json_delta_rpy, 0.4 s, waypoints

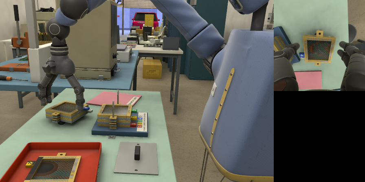R 720 -9 74, 1 0 -100, 93 -37 1, 128, tips 0 -76 177, 15 74 178, -15 74 178. Base. Camera 455 829 379, -1 -96 -29, -100 0 3

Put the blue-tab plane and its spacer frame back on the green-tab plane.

{"arm": {"position": {"x": 0.5, "y": 0.3, "z": -28.6}, "thumb": {"thumb_x": 0.0, "thumb_y": 0.1, "thumb_z": 0.0}, "index": {"index_x": 0.0, "index_y": 1.2, "index_z": -0.1}, "middle": {"middle_x": 0.0, "middle_y": 0.4, "middle_z": -0.1}}, "base": {"forward": 0.0, "left": 0.1, "turn_left": 0.0}}
